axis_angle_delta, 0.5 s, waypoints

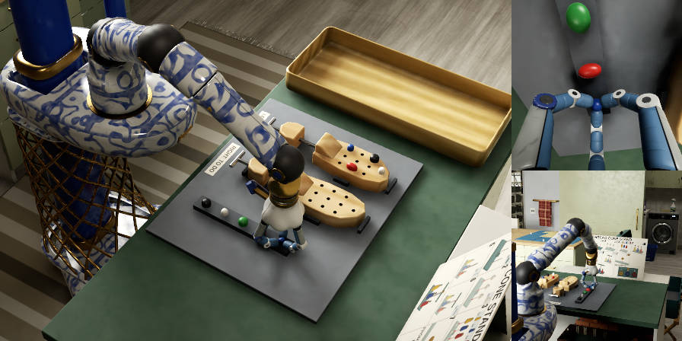R 603 -122 26, 0 1 -100, 64 77 1, 13, tips 0 -14 133, 12 7 133, -13 7 133. Base. Camera 1097 -1032 1357, -36 58 -73, 84 54 1

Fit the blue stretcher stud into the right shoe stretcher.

position: 0.0 0.0 -0.1; gripper: 0.0; thumb: 0.0 0.0 -0.2; index: -0.3 -0.2 -0.3; middle: 0.3 -0.2 -0.3
base: 0.0 0.0 0.0
